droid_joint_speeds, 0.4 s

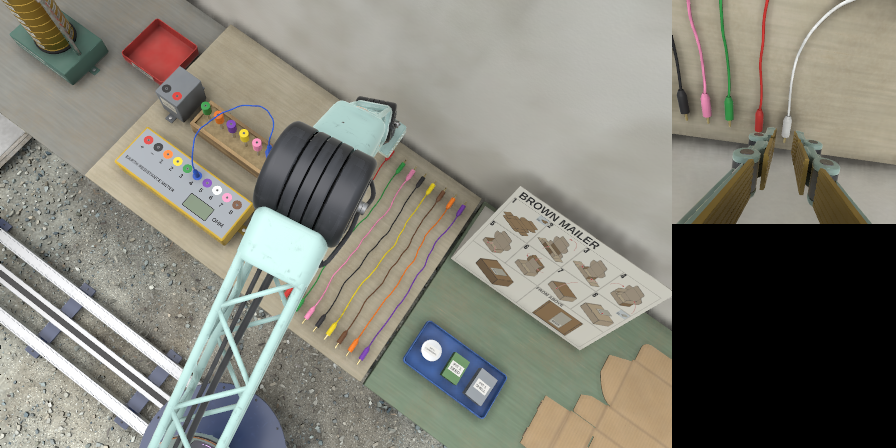R joints -9 57 87 -15 14 23, 1025 143 64, 37 0 -93, 0 100 0, 24. Torso joints 155. Camera 419 0 1282, 26 8 -96, 58 -81 9

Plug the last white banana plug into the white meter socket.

[0.00, 0.06, 0.00, 0.00, -0.07, 0.01, 0.86, 0.000]
